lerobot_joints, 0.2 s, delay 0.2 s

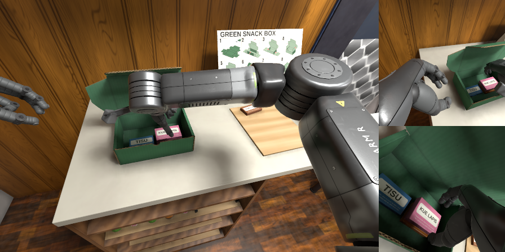R joints 111 18 -99 98 60 -92 71, 558 -64 74, 0 -34 -94, 100 2 0, 65, tips 15 7 124, 24 86 125, 6 86 125, -10 41 66, -21 38 58. L joints 77 66 -37 114 90 -71 59, 496 215 215, 0 -64 -76, -100 -1 0, 26, tips 15 -26 124, 24 -68 126, 6 -67 126, -10 -40 66, -21 -39 60. Torso joints 181. Base. Head -14 34. Camera 163 -20 446, 69 -20 -69, -24 -97 4
{"right_j1.pos": 111.4, "right_j2.pos": 18.2, "right_j3.pos": -98.9, "right_j4.pos": 97.6, "right_j5.pos": 60.2, "right_j6.pos": -92.2, "right_j7.pos": 71.4, "right_grip.pos": 67, "right_thumb_x.pos": 15.3, "right_thumb_y.pos": 6.6, "right_thumb_z.pos": 124.2, "right_index_x.pos": 24.0, "right_index_y.pos": 86.3, "right_index_z.pos": 125.4, "right_middle_x.pos": 6.0, "right_middle_y.pos": 86.4, "right_middle_z.pos": 125.2, "right_ring_x.pos": -9.9, "right_ring_y.pos": 40.5, "right_ring_z.pos": 65.5, "right_little_x.pos": -21.2, "right_little_y.pos": 38.4, "right_little_z.pos": 58.3, "left_j1.pos": 77.3, "left_j2.pos": 65.9, "left_j3.pos": -37.5, "left_j4.pos": 114.3, "left_j5.pos": 90.3, "left_j6.pos": -70.6, "left_j7.pos": 59.5, "left_grip.pos": 27, "left_thumb_x.pos": 14.9, "left_thumb_y.pos": -26.4, "left_thumb_z.pos": 124.3, "left_index_x.pos": 24.2, "left_index_y.pos": -67.7, "left_index_z.pos": 125.6, "left_middle_x.pos": 6.2, "left_middle_y.pos": -67.1, "left_middle_z.pos": 125.5, "left_ring_x.pos": -9.7, "left_ring_y.pos": -40.2, "left_ring_z.pos": 66.0, "left_little_x.pos": -21.4, "left_little_y.pos": -38.9, "left_little_z.pos": 59.7, "t1.pos": 180.8, "forward.pos": 0.0, "left.pos": 0.0, "turn_left.pos": 0.0, "pan.pos": -14.3, "tilt.pos": 34.4}

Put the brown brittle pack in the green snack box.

{"right_j1.pos": 115.6, "right_j2.pos": 32.6, "right_j3.pos": -95.9, "right_j4.pos": 106.9, "right_j5.pos": 64.1, "right_j6.pos": -89.4, "right_j7.pos": 65.5, "right_grip.pos": 68, "right_thumb_x.pos": 15.3, "right_thumb_y.pos": 6.7, "right_thumb_z.pos": 124.2, "right_index_x.pos": 24.0, "right_index_y.pos": 87.1, "right_index_z.pos": 125.3, "right_middle_x.pos": 6.0, "right_middle_y.pos": 87.2, "right_middle_z.pos": 125.2, "right_ring_x.pos": -10.0, "right_ring_y.pos": 40.3, "right_ring_z.pos": 65.8, "right_little_x.pos": -21.2, "right_little_y.pos": 39.4, "right_little_z.pos": 59.3, "left_j1.pos": 77.2, "left_j2.pos": 65.9, "left_j3.pos": -37.6, "left_j4.pos": 114.4, "left_j5.pos": 90.2, "left_j6.pos": -70.6, "left_j7.pos": 59.6, "left_grip.pos": 27, "left_thumb_x.pos": 15.1, "left_thumb_y.pos": -27.1, "left_thumb_z.pos": 124.6, "left_index_x.pos": 24.1, "left_index_y.pos": -67.7, "left_index_z.pos": 125.6, "left_middle_x.pos": 6.2, "left_middle_y.pos": -66.4, "left_middle_z.pos": 125.3, "left_ring_x.pos": -9.7, "left_ring_y.pos": -40.3, "left_ring_z.pos": 65.4, "left_little_x.pos": -20.7, "left_little_y.pos": -38.8, "left_little_z.pos": 59.2, "t1.pos": 181.3, "forward.pos": 0.0, "left.pos": 0.0, "turn_left.pos": 0.0, "pan.pos": -14.2, "tilt.pos": 34.4}
